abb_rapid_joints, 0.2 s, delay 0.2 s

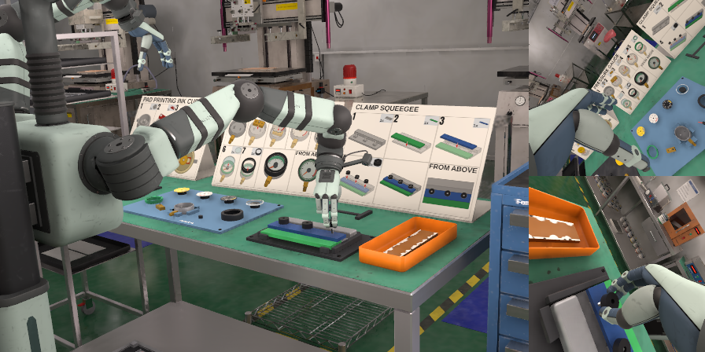R joints 112 4 -41 55 -73 -83 -162, 485 -383 862, 0 0 -100, -91 -41 0, 19, tips 12 23 104, 20 53 104, 5 55 105, -9 36 47. L joints 169 17 57 86 75 -41 -28, 442 123 1218, 0 0 -100, -100 0 0, 81, tips 13 10 103, 18 -89 104, 3 -89 105, -11 -90 102. Torso joints 627. Base. Camera -610 -1126 1298, 74 63 -24, 64 -77 -6
T_ROB_R: MoveAbsJ [112.0,4.2,-40.7,54.6,-73.0,-83.0,-162.4], vmax, fine, tool0;
T_ROB_R: g_MoveTo 18.8;
T_ROB_R: Set_thumb [12.2,22.6,104.3];
T_ROB_R: Set_index [20.3,53.3,104.4];
T_ROB_R: Set_middle [4.6,54.6,104.9];
T_ROB_R: Set_ring [-8.8,35.9,47.3];
T_ROB_L: MoveAbsJ [169.4,17.0,56.6,86.0,74.9,-41.3,-27.6], vmax, fine, tool0;
T_ROB_L: g_MoveTo 80.6;
T_ROB_L: Set_thumb [12.6,10.3,103.3];
T_ROB_L: Set_index [17.7,-89.0,104.3];
T_ROB_L: Set_middle [3.4,-89.5,105.3];
T_ROB_L: Set_ring [-10.6,-90.1,102.1];
Set_torso [627.4];
Set_base [0.0,0.0,0.0];

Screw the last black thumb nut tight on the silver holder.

T_ROB_R: MoveAbsJ [111.2,3.7,-42.5,54.6,-73.9,-81.0,-162.1], vmax, fine, tool0;
T_ROB_R: g_MoveTo 3.9;
T_ROB_R: Set_thumb [12.8,33.5,101.8];
T_ROB_R: Set_index [19.4,48.1,102.8];
T_ROB_R: Set_middle [4.4,49.1,102.9];
T_ROB_R: Set_ring [-8.8,36.0,47.3];
Set_base [-0.1,0.0,0.0];
